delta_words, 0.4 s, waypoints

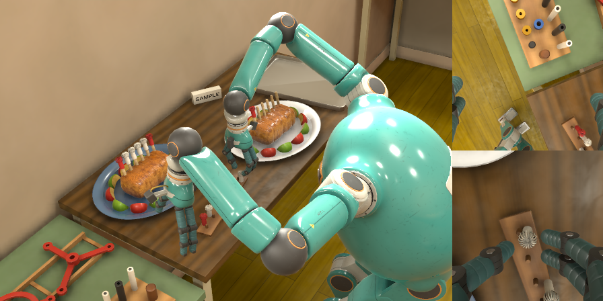R -23 1132 1392, 1 100 1, 79 0 -61, 27, tips 0 -23 146, 12 22 147, -12 21 146. L -178 957 969, -21 98 -5, -51 -7 86, 126, tips 0 75 145, 12 -74 147, -12 -74 147. Base. Camera 2048, -4 61 79, 100 6 0

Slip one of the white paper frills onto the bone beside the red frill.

R left 1 down 27 away 1 tipaway 0 close 12t500507500i500493500m500494500 L right 0
